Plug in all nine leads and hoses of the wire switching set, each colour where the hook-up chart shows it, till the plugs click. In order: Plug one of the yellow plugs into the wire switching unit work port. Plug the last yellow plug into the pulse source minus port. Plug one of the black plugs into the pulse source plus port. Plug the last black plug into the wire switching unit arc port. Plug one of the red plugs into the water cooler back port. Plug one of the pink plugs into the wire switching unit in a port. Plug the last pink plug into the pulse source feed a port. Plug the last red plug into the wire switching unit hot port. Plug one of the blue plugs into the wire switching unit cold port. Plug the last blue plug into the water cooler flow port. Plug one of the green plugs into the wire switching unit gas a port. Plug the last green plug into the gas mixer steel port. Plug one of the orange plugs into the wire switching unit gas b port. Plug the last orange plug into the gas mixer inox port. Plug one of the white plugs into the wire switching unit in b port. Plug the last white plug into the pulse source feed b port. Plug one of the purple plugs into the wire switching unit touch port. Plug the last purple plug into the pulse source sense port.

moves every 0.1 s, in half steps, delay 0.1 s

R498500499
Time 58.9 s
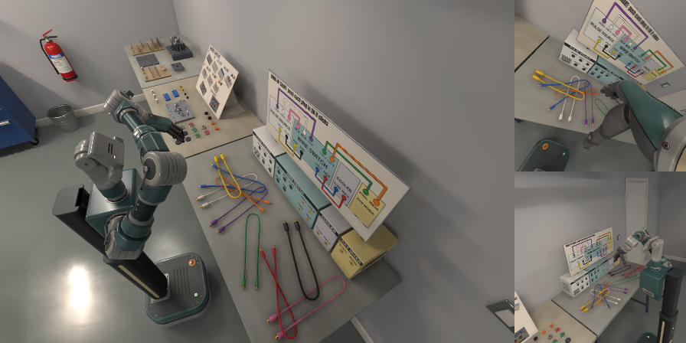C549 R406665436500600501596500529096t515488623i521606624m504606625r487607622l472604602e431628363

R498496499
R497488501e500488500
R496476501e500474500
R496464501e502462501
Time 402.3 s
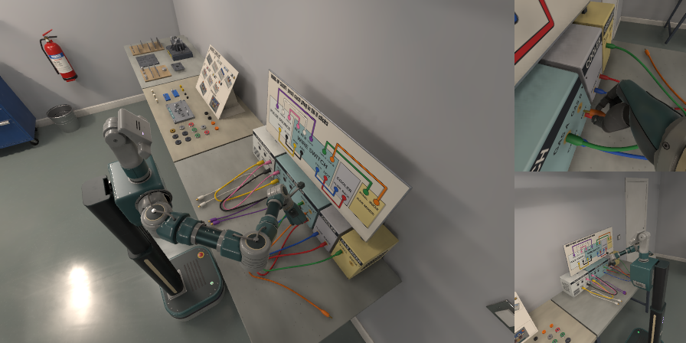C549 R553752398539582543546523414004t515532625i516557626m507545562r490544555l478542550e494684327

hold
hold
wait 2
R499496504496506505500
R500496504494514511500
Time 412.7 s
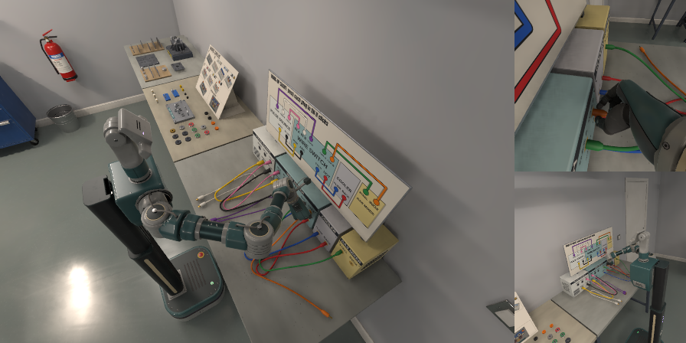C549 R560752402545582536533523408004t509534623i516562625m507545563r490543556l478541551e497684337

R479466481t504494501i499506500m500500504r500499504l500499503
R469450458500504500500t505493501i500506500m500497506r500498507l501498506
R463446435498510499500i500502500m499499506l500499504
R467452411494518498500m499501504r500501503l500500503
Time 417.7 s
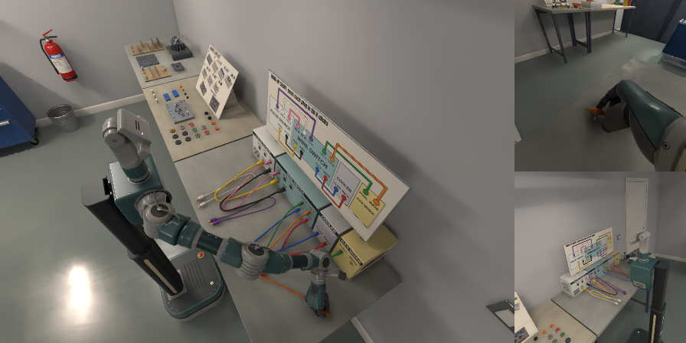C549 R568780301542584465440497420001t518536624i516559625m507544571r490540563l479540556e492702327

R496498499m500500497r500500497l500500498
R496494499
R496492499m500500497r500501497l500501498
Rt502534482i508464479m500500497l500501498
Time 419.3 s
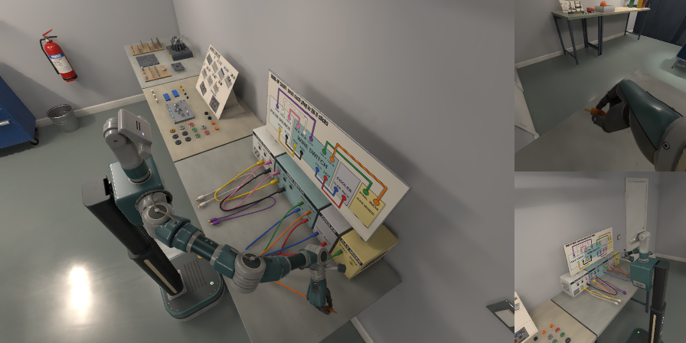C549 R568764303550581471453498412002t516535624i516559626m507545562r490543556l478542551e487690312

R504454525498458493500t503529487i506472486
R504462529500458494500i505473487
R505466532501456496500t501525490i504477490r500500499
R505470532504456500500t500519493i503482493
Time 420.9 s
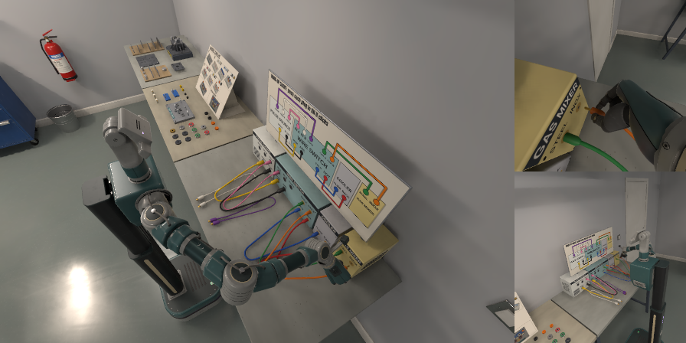C549 R587752335541583538547517413001t518535624i516559625m507545562r490543555l478542550e483683305

Rt501529487i506471486m500501499e502502505
Rt500521492i504478491r500501499l500501499
R497498503t499517494i503482493
hold
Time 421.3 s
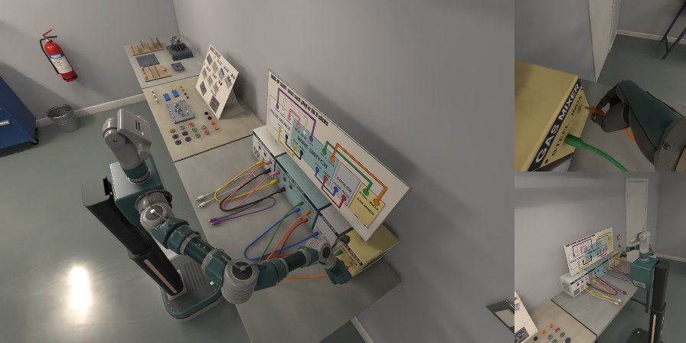C549 R587752335541583538546517413002t519535624i516559626m507546562r490543555l478542550e483683305

Rm500499501r499500501l500499501
hold
R497498501499496502500
R501498503499490504500
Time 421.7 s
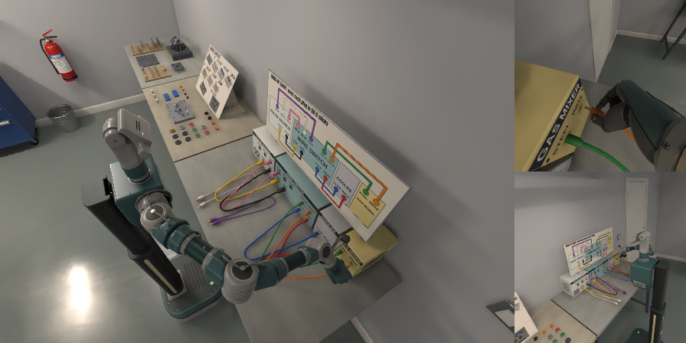C549 R587752335541583538546517413002t518535624i516559626m507545562r490544555l478542550e483683305

R502496505498488506500
R502496507495486507500
R500496506496488505500
hold
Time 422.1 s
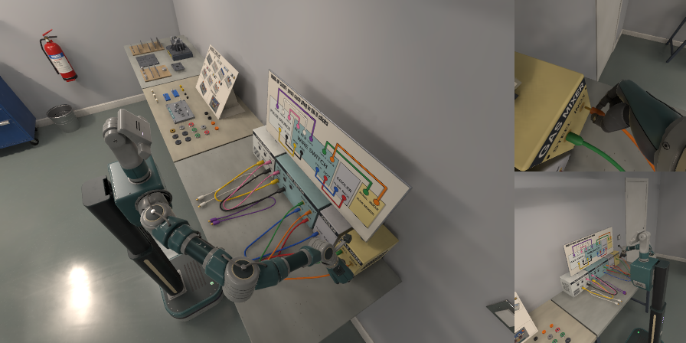C549 R588752336535585540553517417002t518535624i516559626m507545562r489544556l478542551e484683307

hold
hold
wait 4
R497500501
R501500503
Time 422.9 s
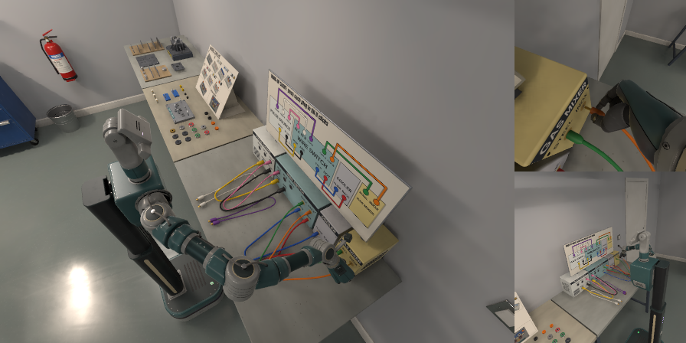C549 R588752336533585540555517418002t518535624i516559626m507545562r489544556l478542551e484683307

R505498504499500502500
R506496507t499519493
R505496508499502502500
R505496508499506504500
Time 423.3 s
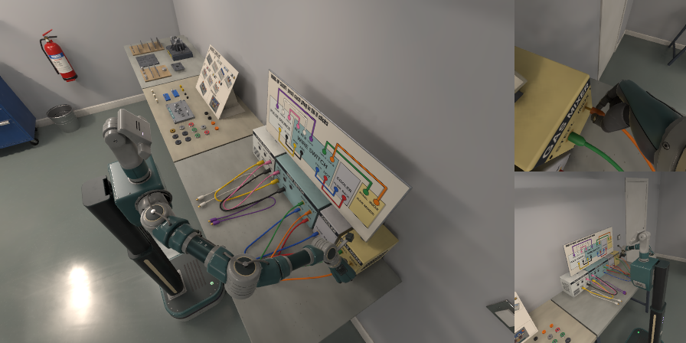C549 R590752337532586540555518418002t518535624i516559626m507545562r489544556l478542551e485683309

R503496510497506503500
R502496507497504501500t501521491i504478491l501500500
R500496506t502525489i505474488
Rt503529487i506471486
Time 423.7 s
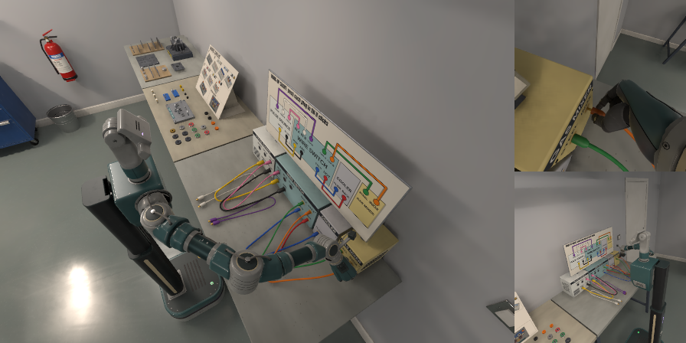C549 R591752337532587537551518416002t517535624i516559626m507545562r489544556l478542551e487683312

Rt503533484i507467483
R500496506500500500500t504538480i508462478
R503496510500504500500t504538479i508462477
R506496513500508500500
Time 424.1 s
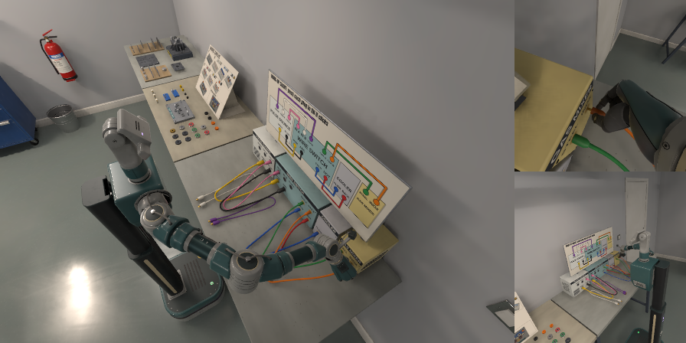C549 R591752337532587537550518415001t517536624i516559626m507545562r489544556l478542551e487683312

R505498515500508500500
R505496515501508498500
R509498516501506498500
R511498517500504500500
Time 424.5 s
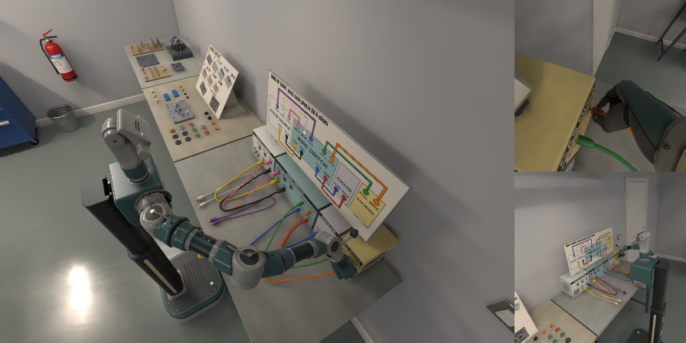C549 R592752339534587535545518412001t516537623i516560626m507545562r489544556l478542551e489683315

R510498519500504500500
R510498519t507535480
hold
hold
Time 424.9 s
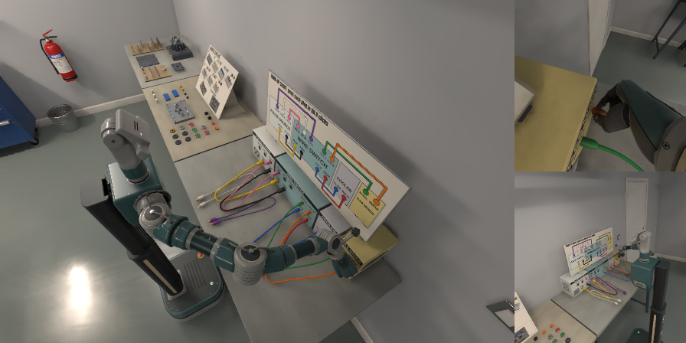C549 R593752339535588533541518411000t514538623i515561626m507545563r489544556l478542551e490684318

R502498511t507533483i508461478
R500498504t503517493i503479492
R496498499t499500500i500499500
R496498499t500499500i500501500
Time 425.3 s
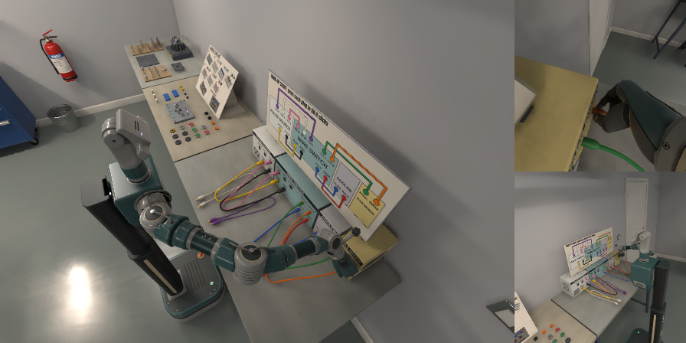C549 R593752339535588533542518411001t515537623i515561626m507545563r489544556l478542551e490683318

Rt500499500i500502500
Rt500499499i500501499
R494494500t501497500i500502500
R487478495t501490500i500507499m500500502r500500503l500499501
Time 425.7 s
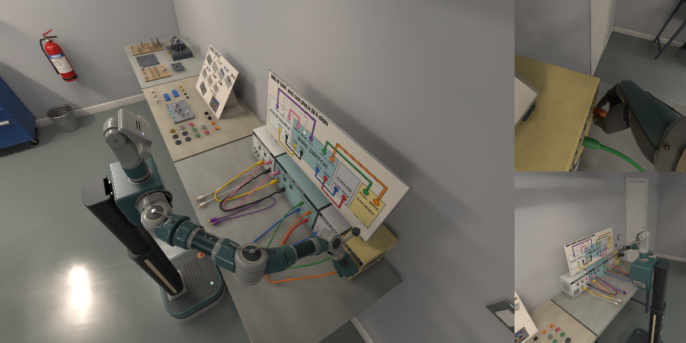C549 R593752340534588534542518411005t514535623i515564626m507545563r489544556l478542551e490683317

R475460488t501493501i500503500m500499507r500498505l501498505
R457440477t500491501i500506500m499500507r501496505l500499504
R439430469t500494501i500503500m499500506r500498505l501498504e455470432
R423426460m500500502r500501503l501498503
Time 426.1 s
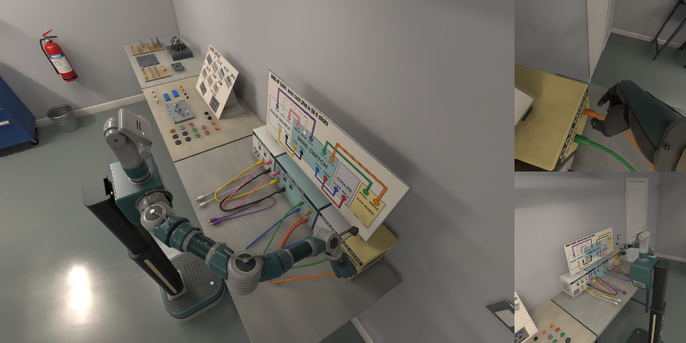C549 R587743336535587534542518411017t515525624i515571626m506544569r490541561l478540555e486680310

R414432455m500500502r500501503l501499503
R411436454t500499500m500500502r500500502
R411438454m500500502r500499502l500500502
R411438454m500500502
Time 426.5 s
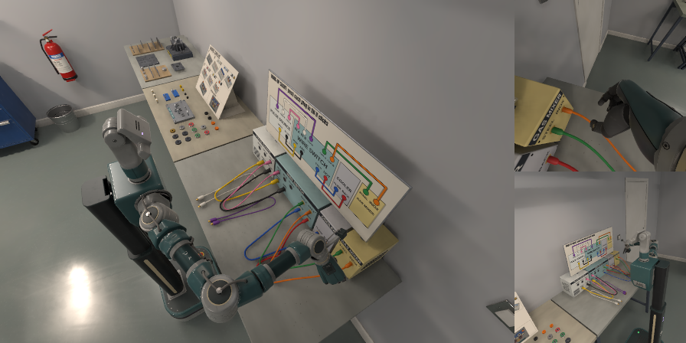C549 R569729326535587534542518411021t515522624i515572625m506544572r490541565l479539558e472678292

R409438453m500500502l500500501
R409438451
R409438451
R409438453e433544468
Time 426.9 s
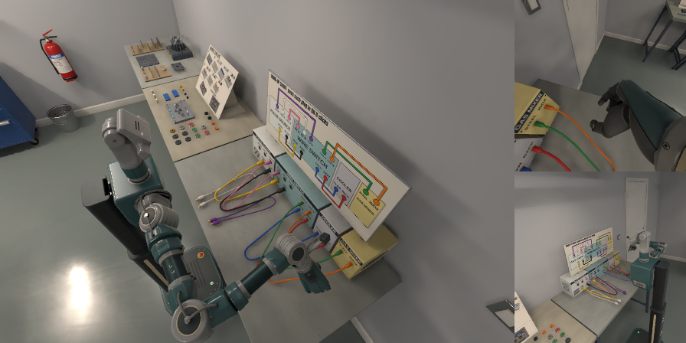C549 R551716316536587534542518411021t515522624i515572625m506544574r490541566l478538559e456684280

R409440453
R412442454
R420444457
R434454467
